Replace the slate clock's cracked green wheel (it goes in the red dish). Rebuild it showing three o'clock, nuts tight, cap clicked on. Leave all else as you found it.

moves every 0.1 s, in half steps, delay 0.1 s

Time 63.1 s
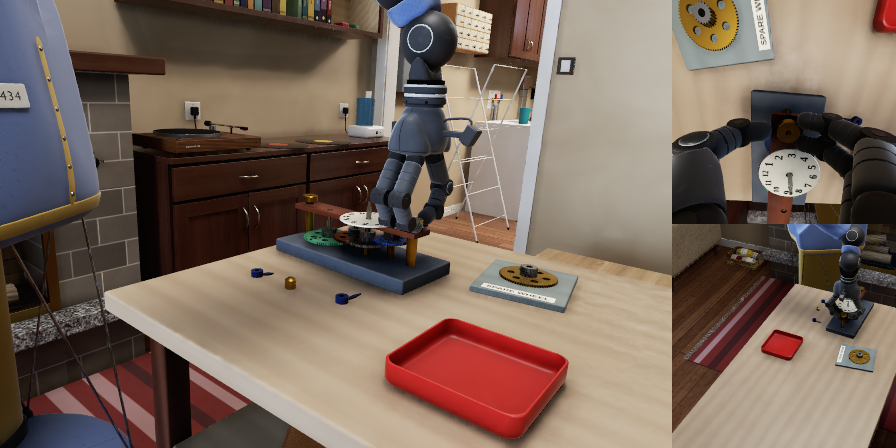C514 R530544435501600500427500431028t500474659i515524660m485525660e445420374

R500502500499596502500e510530489
R497502501499596502500
R497500501500598500500
R498500499500598500500e507528487
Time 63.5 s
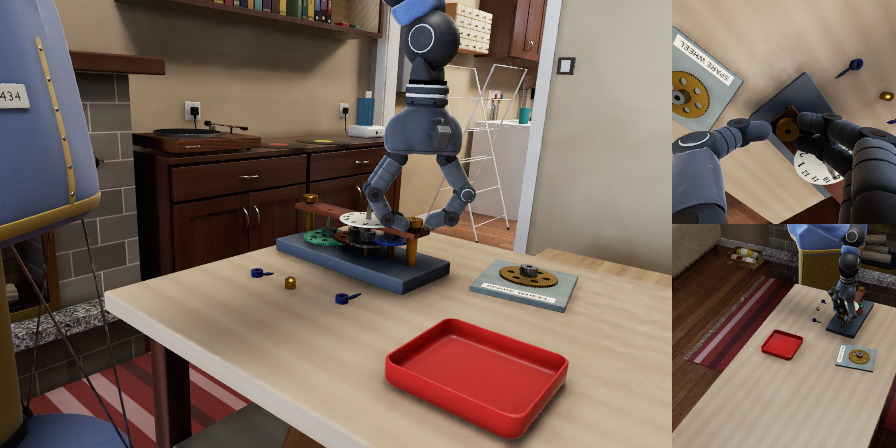C514 R530544434500600500401500490028t500474659i515524660m485524660e447427370

R498502499500598500500
R497500501500596500500
R497502501499596502500e507526492
R497500501500598500500
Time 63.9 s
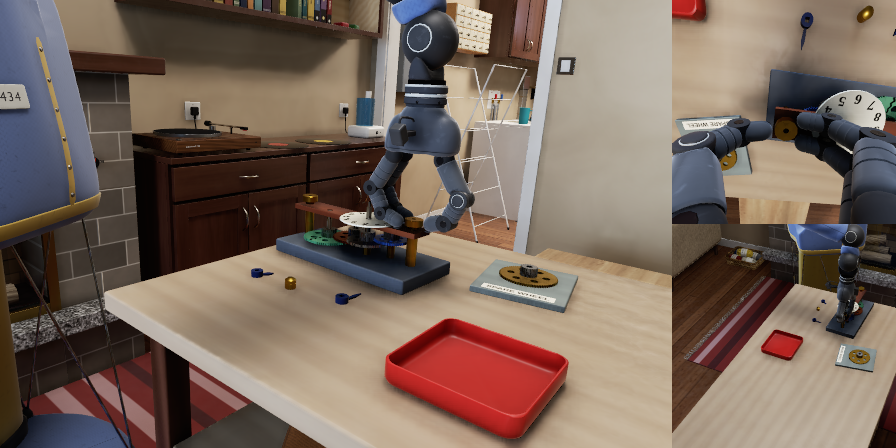C514 R530544434500600500421500561028t500474659i515524660m485524660e448434366

R497500503500596500500
R496502501500594500500e506520496
R497502501500594500500
R495500502500592500500
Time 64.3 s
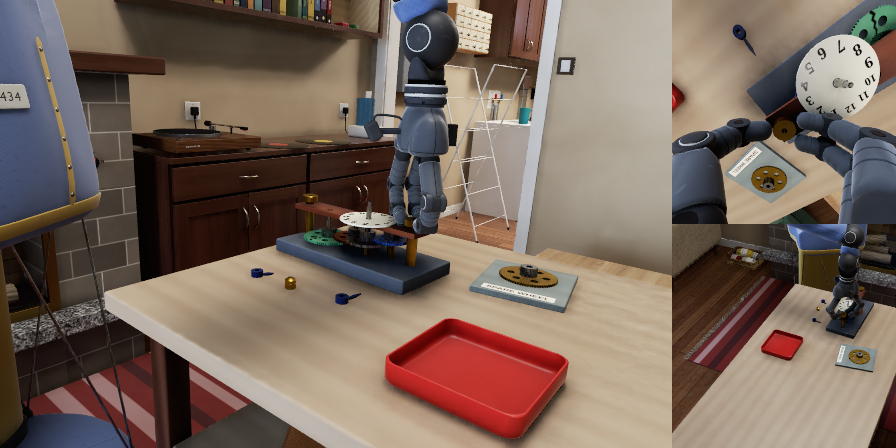C514 R530544434500600500493500600028t500474659i515524660m485524660e449439363

R495500502500592500500
R497500501500590500500e504508501
R499502504502586501500e502492507
R498500506500586500500e500490506
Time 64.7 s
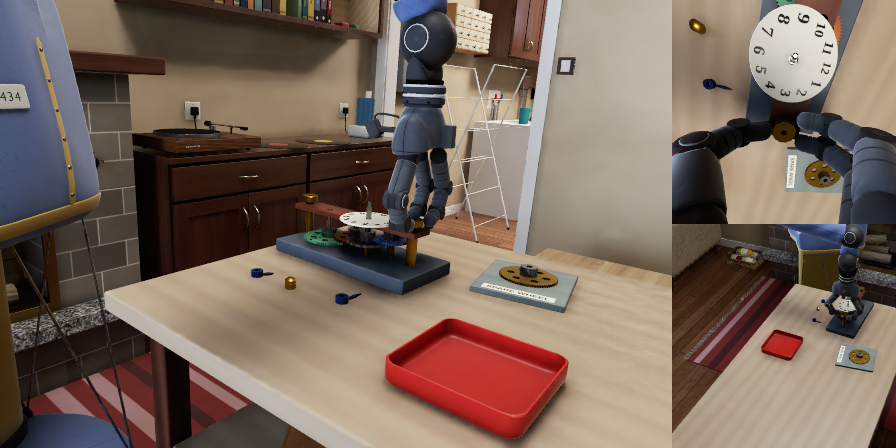C514 R529544434500600500553500585028t500474659i515524660m485524660e450444362

R496500505500590500500
R497500503500592500500e503508499
R499502502500588500500e501500503
R499500504500580500500
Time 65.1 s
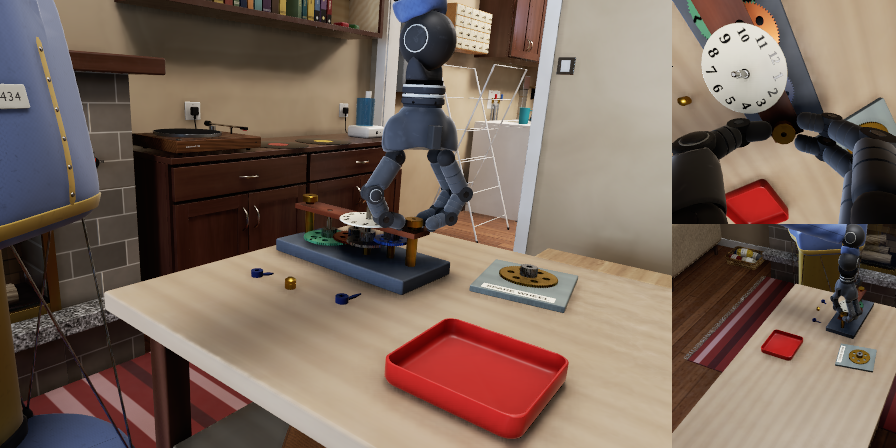C514 R529544434500600500597500524028t500474659i515524660m485524660e450444362

R497500503500548500500
R497500501500516500500
hold
hold
